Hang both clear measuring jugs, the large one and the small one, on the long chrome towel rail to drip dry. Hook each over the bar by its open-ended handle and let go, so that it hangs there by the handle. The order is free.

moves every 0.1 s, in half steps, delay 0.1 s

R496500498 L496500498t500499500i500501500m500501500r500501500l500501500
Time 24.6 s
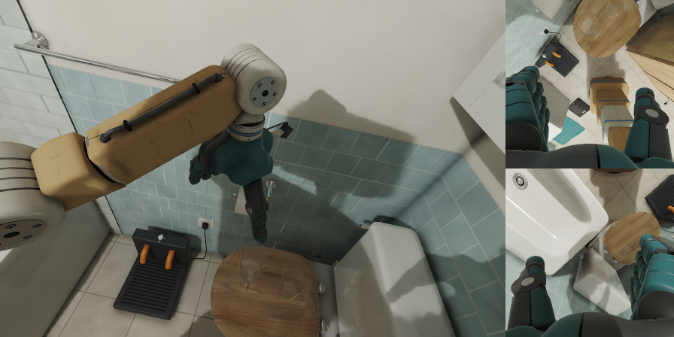C546 R580606236500600500439500579156t500404681i543593684m514593684r486593684l457593684e524566180 L506606330500600500560500420157t500597680i543407683m514407683r486407683l457407683e437568291

R503506508507500495500 L504496504504496497500t500497500
R513514527517498484500 L515490514508490493500t500493503i500503501m500503501r500503501l500503501
R520516548530496472500 L527478527513484488500t500498500i500503500m500503500r500503500l500503500
R525510566541494463500 L537468539515478483500t500495502i500502501m500502501r500502501l500502501
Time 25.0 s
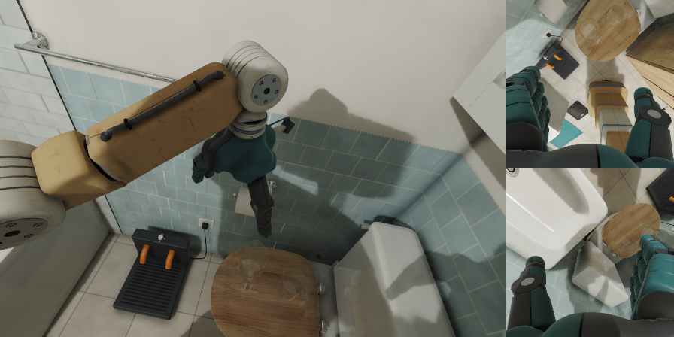C546 R583608240507599509438498578156t500404681i543593684m514593684r486593684l457593684e523568179 L508605332504600504564500423157t500593681i543408684m514408684r486408684l457408684e438568291

R522496572548494457500 L544458547518474478500t500490504i500504502m500504502r500504502l500504502
R516478571551494456500 L549452549522472475500t500500499i500500499m500500499r500500499l500500499
R507456562553496457500 L547450548520472474500t500495501i500502500m500502500r500502500l500502500
R500440549555496458500 L543450544517476475500t500491503i500504501m500504501r500504501l500504501
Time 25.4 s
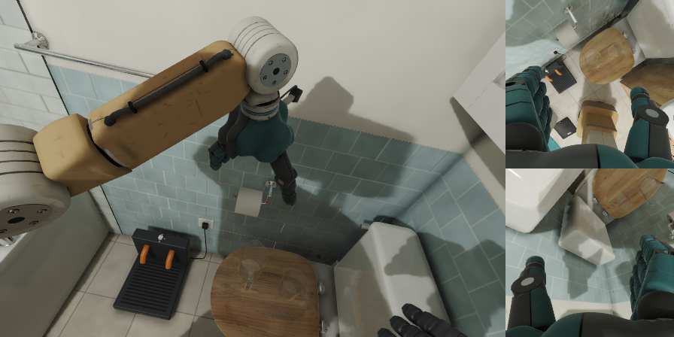C546 R588605256534584542433490574156t500404681i543593684m514593684r486593684l457593684e515582173 L519595343517597519578498437151t500588683i543411685m514411685r486411685l457411685e440563293

R495436533548498463500 L533456537515480479500t500504498i500499499m500499499r500499499l500499499
R492442521537498472500 L525464526513484484500i500499499m500499499r500499499l500499499
R493460510525498481500 L515480514507490490500
L507492504
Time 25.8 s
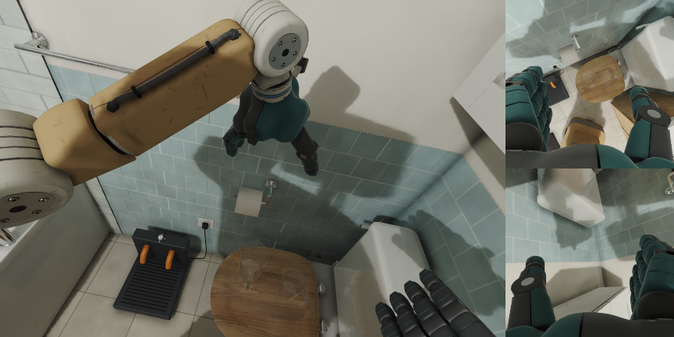C546 R587592264550557565429484569156t500404681i543593684m514593684r486593684l457593684e505593167 L526587351526592530586493449152t500589682i543412684m514412684r486412684l457412684e442559293

R498498499
hold
Lt500501499
L496500498
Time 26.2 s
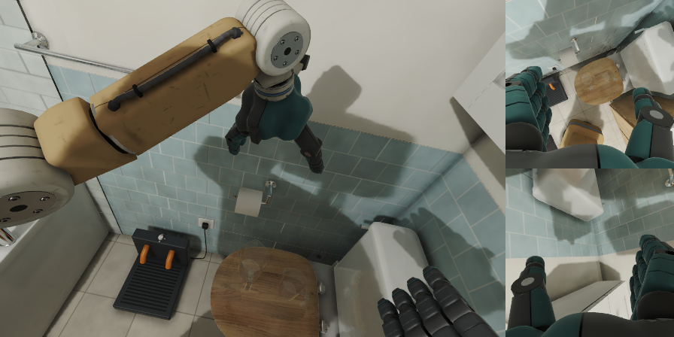C546 R587591264551555566429483568156t500404681i543593684m514593684r486593684l457593684e504595166 L527586351527591531586492449155t500592681i543411684m514411684r486411684l457411684e442558293

hold
R496500496 L495500497
hold
hold
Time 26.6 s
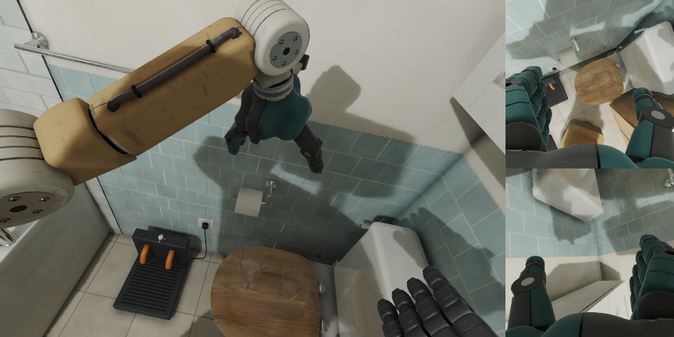C546 R587591263551555566429483568156t500404681i543593684m514593684r486593684l457593684e504595165 L526586351527591531586492449155t500592680i543411684m514411684r486411684l457411684e442559293

hold
L497502496
hold
L496506498
